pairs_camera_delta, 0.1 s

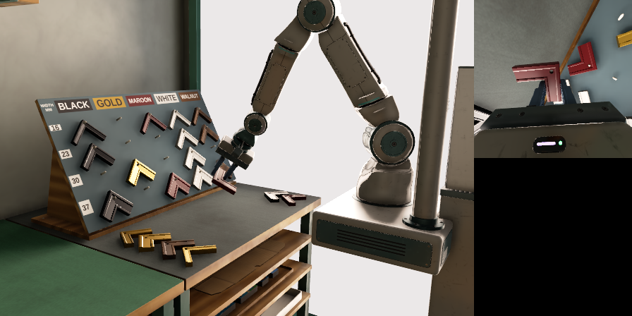R -54 51 1434, -51 72 47, -85 -51 -14, 29. Camera 449, 1 -98 -20

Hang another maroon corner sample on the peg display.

position x=-32 y=-13 z=+9 rotation rx=-8.6 ry=+14.0 rz=+18.0 grip=-29
